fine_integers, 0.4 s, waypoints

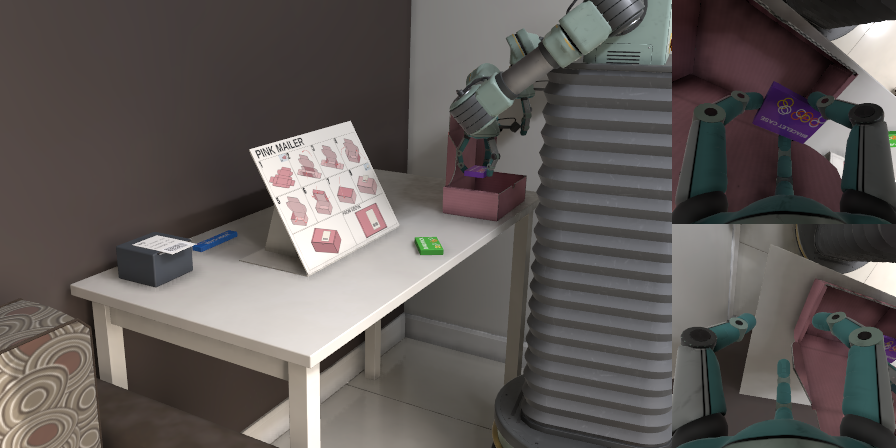R 328 -291 959, 0 0 -100, 34 94 0, 73, tips 0 -44 147, 39 22 147, -39 22 146. L 373 -64 882, 0 0 -100, -80 60 1, 59, tips 0 39 146, 31 -16 146, -33 -18 146. Base. Camera -117 1988 1373, 39 -87 -30, -91 -41 0
32775,-29101,95899,5433,30941,34,7255,0,-4394,14704,3888,2181,14703,-3854,2186,14632,37267,-6356,88153,13999,-28119,-89,5853,0,3892,14617,3091,-1645,14609,-3334,-1795,14624,0,0,0

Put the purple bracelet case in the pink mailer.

32774,-29123,95897,5436,30936,28,7292,0,-4375,14709,3892,2192,14696,-3863,2188,14625,37081,-6332,83173,14117,-28050,26,4376,0,2741,14323,2629,-1225,14490,-2245,-676,14223,-1,-13,-2
